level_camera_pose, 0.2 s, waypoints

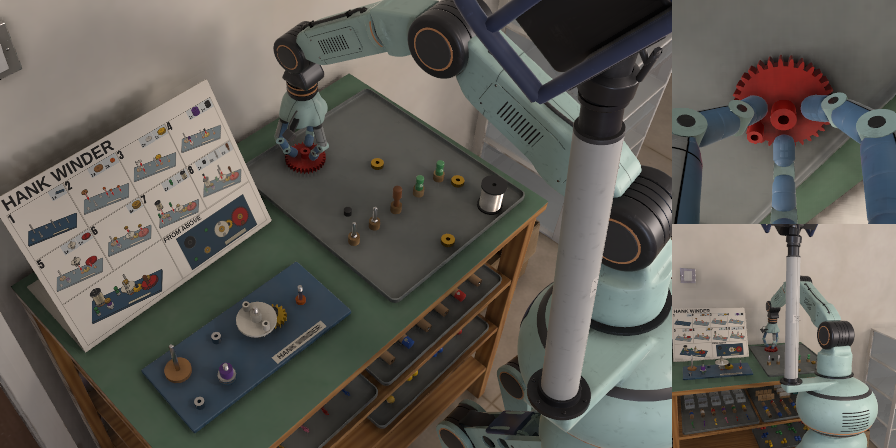R -61 1127 1165, 1 100 0, -70 1 71, 30, tips 0 -23 146, 20 12 147, -20 12 147. Base. Camera 1162, 0 76 65, 100 0 0
R485782541501600500430501571030t500500500i500500500m500500500 B500500500

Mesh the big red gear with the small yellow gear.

R485783541501600500430501571030 B499500500
